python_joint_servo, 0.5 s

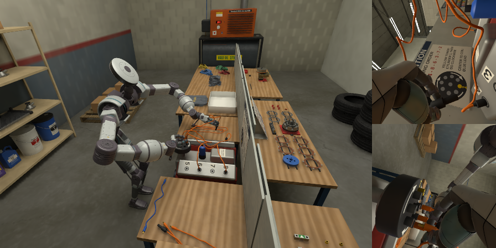R joints 120 70 -120 120 1 32 -9, 595 -128 196, 66 68 -32, -70 71 7, 7, tips 21 43 153, 33 71 155, 9 70 155. L joints 93 57 -92 107 -51 -31 78, 842 171 182, 92 1 -38, -24 80 -56, 12, tips 20 -42 153, 34 -76 155, 8 -73 154. Torso joints 457. Base. Camera 889 -1418 1148, -18 84 -52, 98 18 -4
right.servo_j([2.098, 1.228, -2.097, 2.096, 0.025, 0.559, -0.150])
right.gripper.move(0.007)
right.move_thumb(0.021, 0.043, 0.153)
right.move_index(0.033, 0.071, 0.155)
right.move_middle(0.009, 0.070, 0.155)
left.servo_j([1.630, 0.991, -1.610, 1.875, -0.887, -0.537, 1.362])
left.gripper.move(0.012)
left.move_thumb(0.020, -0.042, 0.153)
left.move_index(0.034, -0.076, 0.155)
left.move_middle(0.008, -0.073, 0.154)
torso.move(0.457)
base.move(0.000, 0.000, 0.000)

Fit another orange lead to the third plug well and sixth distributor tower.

right.servo_j([2.093, 1.227, -2.095, 2.096, 0.028, 0.558, -0.157])
right.gripper.move(0.000)
right.move_thumb(0.025, 0.073, 0.142)
right.move_index(0.030, 0.054, 0.149)
right.move_middle(0.007, 0.056, 0.148)
left.servo_j([1.534, 0.923, -1.605, 1.800, -1.010, -0.577, 1.432])
left.gripper.move(0.000)
left.move_thumb(0.025, -0.072, 0.142)
left.move_index(0.031, -0.060, 0.150)
left.move_middle(0.007, -0.059, 0.148)
torso.move(0.459)
